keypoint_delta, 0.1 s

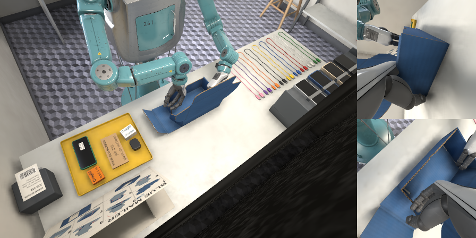R 3 810 533, -53 69 -49, 66 70 27, 16, tips 15 29 125, 20 57 124, 4 64 125. L 239 870 612, 22 79 -57, 80 19 57, 5, tips 15 -35 124, 21 -54 124, 5 -56 126. Base. Camera 890, 5 87 50, 100 -6 0

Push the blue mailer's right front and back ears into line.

R498508501490488497508509505t500500500i503529503m500501501 L500503502497496492505498498t498484494i500507497m500506497 B500500500
